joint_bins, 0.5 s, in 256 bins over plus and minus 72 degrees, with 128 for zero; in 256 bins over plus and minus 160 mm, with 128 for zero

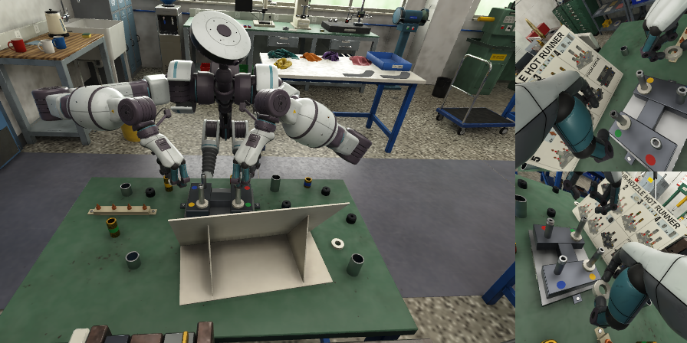R joints 130 62 -78 124 86 -65 21, 658 -153 115, 0 0 -100, 72 69 0, 19, tips 24 30 133, 26 84 135, 9 54 81. L joints 113 41 -51 117 71 -95 36, 699 84 160, -6 4 -100, -86 50 7, 31, tips 24 -23 135, 24 -94 137, 8 -54 93. Torso joints 249. Base. Camera 1422 32 717, -81 9 -58, 7 100 6

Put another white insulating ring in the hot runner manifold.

135 116 128 138 120 120 157 32 128 128 128 128 128 128 128 128 128 117 150 136 129 135 140 109 66 128 128 128 128 128 128 128 128 128 129 128 128 128
